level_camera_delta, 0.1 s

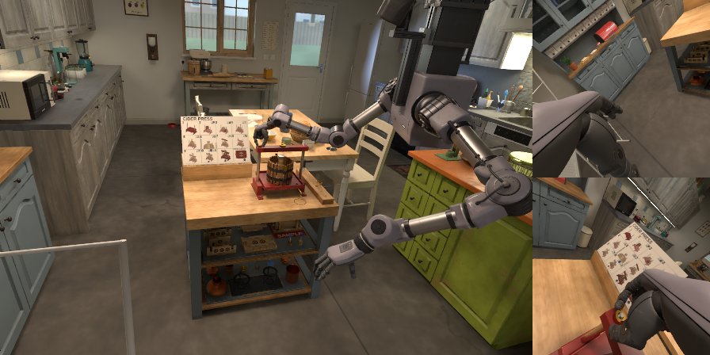R 11 602 1680, -2 100 0, -79 -2 61, 14, tips 15 24 124, 22 62 124, 5 44 74, -11 40 66, -27 38 60. L 273 701 784, 0 100 0, 100 0 -8, 96, tips 15 12 123, 26 -105 124, 5 -106 125, -16 -106 122, -40 -102 103. Base. Camera 1653, 3 43 90, 100 -7 0

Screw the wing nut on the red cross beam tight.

R502499515502494500516t500500500i503532502m500500499r500500500l500500500 L500502505500500500500 B500500500
